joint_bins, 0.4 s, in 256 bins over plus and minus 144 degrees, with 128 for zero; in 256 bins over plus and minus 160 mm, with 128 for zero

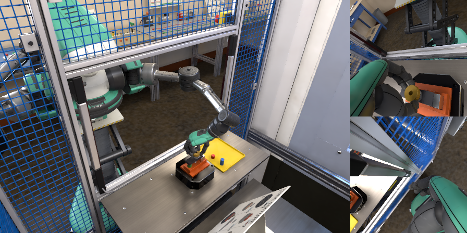R joints 107 58 -32 139 -58 109 -7, 281 -106 378, 19 79 -58, 35 -60 -72, 96, tips 15 -12 123, 21 106 124, 4 106 125, -13 107 122, -28 104 102. L joints 107 41 -100 58 131 -104 -114, 544 254 134, 0 -1 -100, 70 72 -1, 25, tips 15 -27 124, 24 -67 125, 6 -66 125, -10 -42 56, -22 -42 51. Torso joints 191. Base. Camera 1100 -258 821, -67 48 -56, 57 82 2

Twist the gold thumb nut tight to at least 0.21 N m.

128 128 128 128 128 128 128 255 128 128 128 128 128 128 128 128 128 128 128 128 128 128 128 127 124 129 124 124 122 117 27 128 128 128 128 128 128 128 128 128 128 128 128 128 128 128 128 128 128 128
